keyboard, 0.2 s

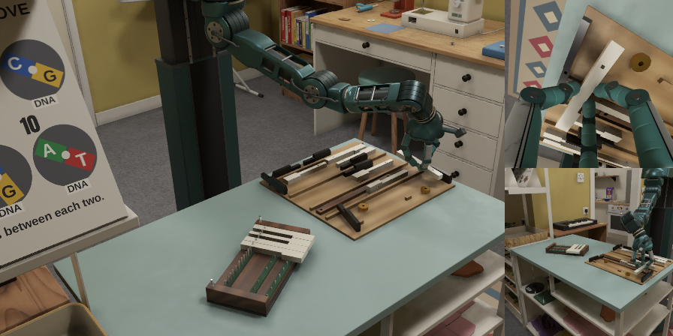R 417 776 1432, -2 99 12, -84 5 -55, 18, tips 0 -22 153, 14 8 152, -12 7 152. Base. Camera 836, -3 47 88, 100 6 0

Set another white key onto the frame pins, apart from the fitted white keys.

> a7 r29 s7 q4 l1 x15 index 1 0 0
